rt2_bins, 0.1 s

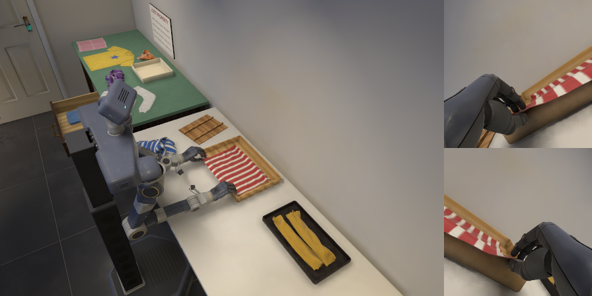R 504 -147 861, 76 0 -64, 64 0 76, 5, tips 15 37 125, 21 58 126, 4 57 126, -13 58 121, -27 59 109. L 498 161 855, 77 0 -64, -64 0 -77, 6, tips 15 -35 124, 21 -56 126, 4 -57 126, -13 -57 122, -28 -58 109. Base. Camera -112 -1096 2159, 38 65 -66, 86 -51 0

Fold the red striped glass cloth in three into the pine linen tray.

0 128 128 128 128 128 128 255 128 130 128 128 126 128 128 126 128 128 127 128 128 127 128 127 128 129 128 128 128 255 128 127 128 128 130 128 128 130 128 128 130 128 128 130 128 128 128 128
